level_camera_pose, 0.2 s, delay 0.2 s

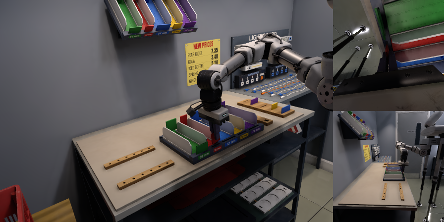R 151 399 745, 11 99 8, -55 -1 84, 4. Base. Camera 484, -3 36 93, 100 9 0
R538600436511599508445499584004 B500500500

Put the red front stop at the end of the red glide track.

R538602436511599508445499584000
